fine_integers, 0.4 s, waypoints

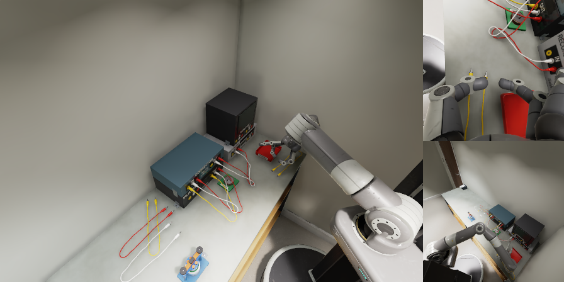R 121 -563 91, 61 13 -78, 48 -84 24, 20, tips 0 -23 158, 30 124 157, 0 20 160, -30 124 157. Base. Camera 671 211 1017, -15 -73 -67, -98 20 -1
12062,-56253,9104,27746,8601,10132,2014,0,-2304,15810,3034,12449,15696,0,2041,15997,-3034,12413,15732,0,0,0

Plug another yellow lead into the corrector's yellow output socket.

7757,-53200,5902,27148,13620,10628,2028,0,-2372,15768,3034,12428,15718,0,2140,16028,-3034,12360,15763,-2,0,0
